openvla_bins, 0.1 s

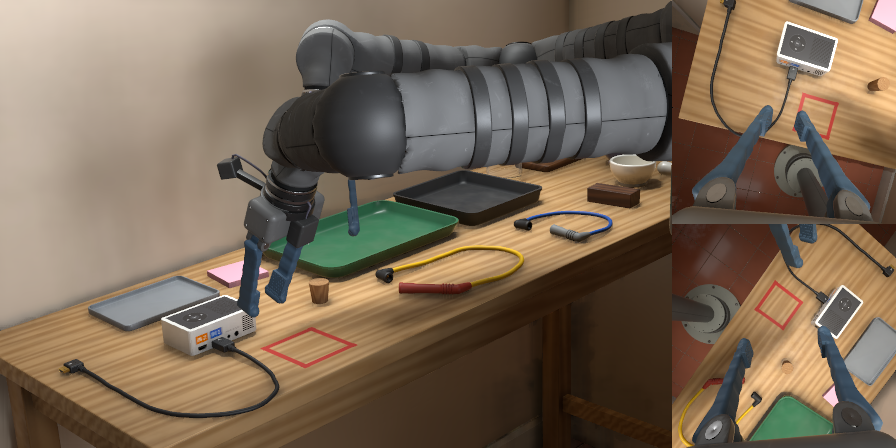R -33 -1 1624, -8 100 -2, -100 -8 2, 103. L -97 96 1486, -23 80 56, 66 -30 69, 36. Camera 663, -6 -95 -31

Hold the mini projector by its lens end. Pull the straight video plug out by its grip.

112 137 132 122 153 133 212 123 134 137 131 132 134 74
